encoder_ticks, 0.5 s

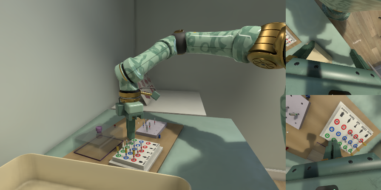R joints -50 104 42 107 114 -83 52, 435 -440 68, 0 0 -100, 0 100 0, 4. L joints 134 13 -81 119 -89 107 -106, 285 1 319, 0 0 -100, 0 100 0, 110. Torso joints 252. Base. Camera 611 65 335, -39 -89 -24, -92 40 0
1485,3227,2531,3268,3350,1106,2640,4,3570,2194,1127,3400,1040,3263,842,110,252,0,0,2048

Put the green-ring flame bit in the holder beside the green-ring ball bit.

1477,3231,2528,3262,3344,1118,2633,17,3570,2194,1127,3400,1040,3263,842,110,252,0,0,2048
